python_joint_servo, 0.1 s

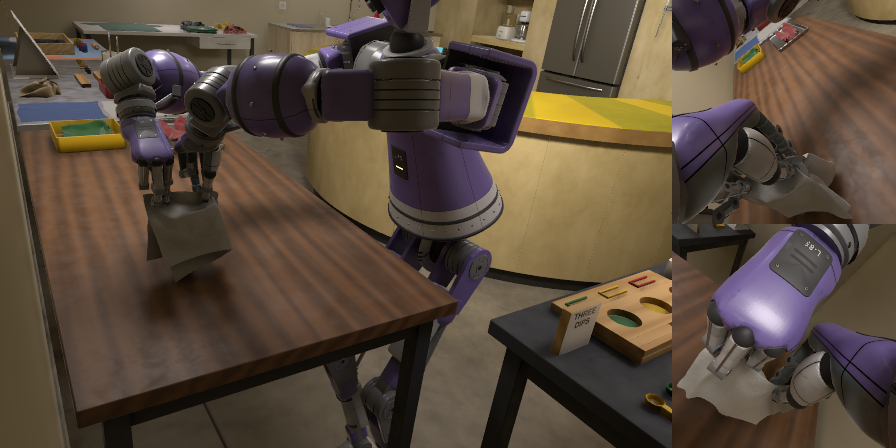R joints 95 17 -57 64 91 -83 -50, 568 0 1041, 0 0 -100, -1 100 0, 0, tips 15 37 125, 24 48 125, 6 49 125, -10 43 56. L joints 122 31 -105 91 123 -50 -42, 490 1 1042, 0 0 -100, -1 100 0, 0, tips 14 -38 125, 24 -52 125, 7 -53 125, -10 -43 56. Torso joints 470. Base. Camera 780 884 1409, -50 -76 -41, -85 52 8
right.servo_j([1.655, 0.291, -1.000, 1.117, 1.589, -1.445, -0.864])
right.gripper.move(0.000)
right.move_thumb(0.015, 0.037, 0.125)
right.move_index(0.024, 0.048, 0.125)
right.move_middle(0.006, 0.049, 0.125)
right.move_ring(-0.010, 0.043, 0.056)
left.servo_j([2.121, 0.548, -1.833, 1.592, 2.149, -0.880, -0.739])
left.gripper.move(0.000)
left.move_thumb(0.014, -0.038, 0.125)
left.move_index(0.024, -0.052, 0.125)
left.move_middle(0.007, -0.053, 0.125)
left.move_ring(-0.010, -0.043, 0.056)
torso.move(0.470)
base.move(0.000, 0.000, 0.000)

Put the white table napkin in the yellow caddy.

right.servo_j([1.654, 0.293, -0.999, 1.118, 1.590, -1.446, -0.866])
right.move_thumb(0.016, 0.052, 0.120)
right.move_index(0.022, 0.042, 0.123)
right.move_middle(0.006, 0.045, 0.123)
right.move_ring(-0.010, 0.042, 0.056)
left.servo_j([2.121, 0.545, -1.834, 1.591, 2.149, -0.880, -0.737])
left.move_thumb(0.017, -0.052, 0.120)
left.move_index(0.023, -0.046, 0.123)
left.move_middle(0.006, -0.048, 0.123)
left.move_ring(-0.010, -0.043, 0.055)
base.move(0.000, -0.005, 0.000)
